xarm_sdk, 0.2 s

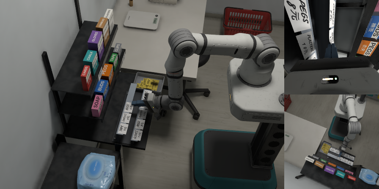R 629 93 65, 93 -14 -33, 35 9 93, 0. Camera 487 1201 1446, 6 -65 -76, -100 -9 0
arm.set_servo_cartesian([628.7, 93.0, 65.5, 109.7, 7.9, 84.3])
arm.set_gripper_position(0)

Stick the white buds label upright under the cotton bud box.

arm.set_servo_cartesian([628.8, 92.8, 67.5, 109.7, 7.8, 84.2])
